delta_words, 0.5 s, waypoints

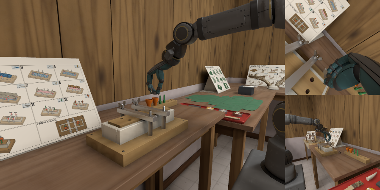R 48 96 596, 0 100 0, -74 0 67, 8, tips 13 30 105, 21 51 105, 6 49 105. Base. Camera 238, 0 18 98, 100 1 0

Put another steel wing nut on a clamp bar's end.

R left 25 down 3 near 132 tipaway 0 close 8t502512496i499494498m500495498 B499500500
